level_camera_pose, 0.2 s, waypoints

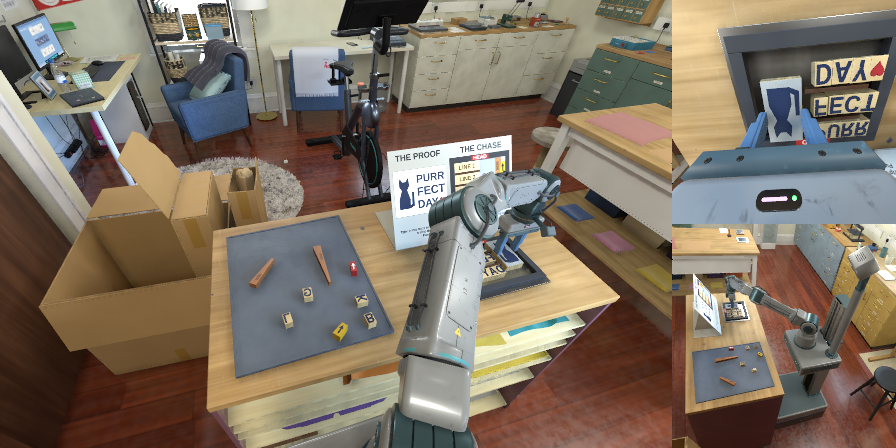R 502 673 648, -1 100 0, -96 -1 -27, 47. Base. Camera 720, 0 67 75, 100 0 0
R626668412499600500404499473047 B500500500

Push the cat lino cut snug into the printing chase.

R630667413499600499404499473007
